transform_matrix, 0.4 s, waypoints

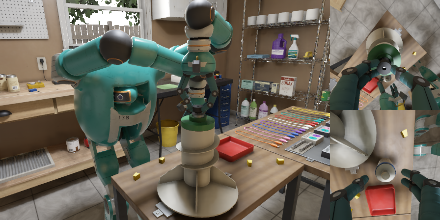R 407 135 125, -1 0 -100, -100 0 1, 72, tips 0 -45 145, 12 44 146, -12 44 146. L 551 10 290, -1 0 -100, -75 -66 1, 21, tips 0 19 145, 12 -19 146, -12 -18 146. Base. Camera 993 -393 459, -80 53 -29, 56 83 -3
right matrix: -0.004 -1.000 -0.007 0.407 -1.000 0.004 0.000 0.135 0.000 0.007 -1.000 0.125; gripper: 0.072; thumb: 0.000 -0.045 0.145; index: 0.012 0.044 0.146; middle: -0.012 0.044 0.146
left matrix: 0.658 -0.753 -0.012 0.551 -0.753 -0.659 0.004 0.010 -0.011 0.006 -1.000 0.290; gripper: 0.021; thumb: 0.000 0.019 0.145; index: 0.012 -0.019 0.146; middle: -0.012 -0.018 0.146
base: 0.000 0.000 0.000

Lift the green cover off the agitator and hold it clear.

right matrix: -0.014 -1.000 -0.008 0.407 -1.000 0.014 0.010 0.135 -0.010 0.008 -1.000 0.124; gripper: 0.074; thumb: 0.000 -0.046 0.145; index: 0.012 0.045 0.146
left matrix: 0.995 0.097 -0.001 0.553 0.097 -0.995 0.002 0.009 0.000 -0.002 -1.000 0.290; gripper: 0.007; thumb: 0.000 -0.018 0.122; index: 0.012 0.011 0.132; middle: -0.012 0.009 0.132
base: 0.000 0.000 -0.001
